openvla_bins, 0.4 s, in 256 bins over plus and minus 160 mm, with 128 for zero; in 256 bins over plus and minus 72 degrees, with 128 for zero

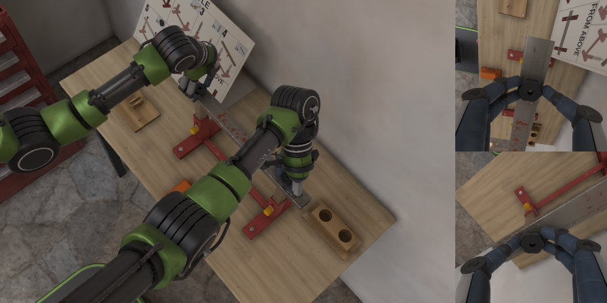R 140 66 1066, -4 42 91, -24 -89 40, 28, tips 0 -22 145, 12 22 146, -12 23 146. L -69 -161 1160, -4 42 91, 69 -64 33, 27, tips 0 23 145, 12 -22 146, -12 -21 146. Base. Camera 1270, 4 -41 -91

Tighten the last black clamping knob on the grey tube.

128 128 128 132 95 58 68 128 125 129 128 130 128 128 130 128 127 128 128 131 96 58 65 128 129 128 128 126 128 128 126 128 128 128 128
